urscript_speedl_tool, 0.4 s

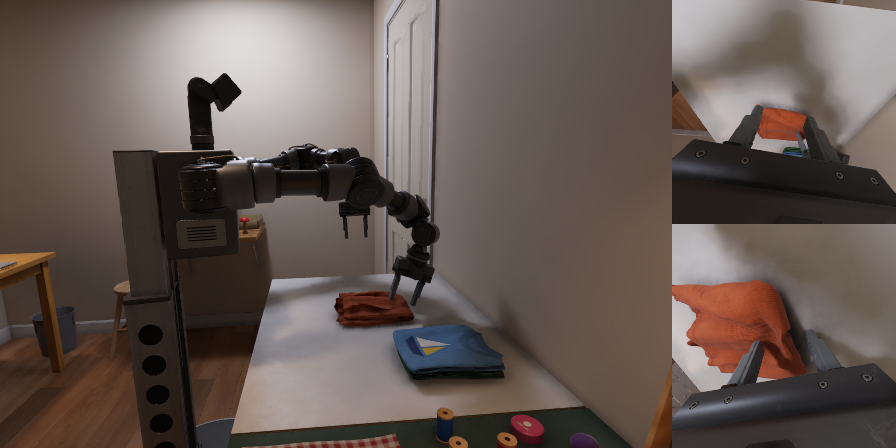R 192 429 1062, -32 95 -3, 94 32 8, 60. L 66 281 1301, 3 94 -34, 100 -5 -5, 58. Base. Camera 468, 0 18 98, 100 2 0

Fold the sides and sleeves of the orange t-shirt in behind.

speedl(in_tool([-0.003, -0.008, -0.060, -0.17, 0.01, 0.00]), a=5) # right
rq_move(118) # right
speedl(in_tool([0.000, 0.000, 0.000, 0.00, 0.00, 0.00]), a=5) # left
rq_move(120) # left
set_base([0.000, 0.000, 0.000])
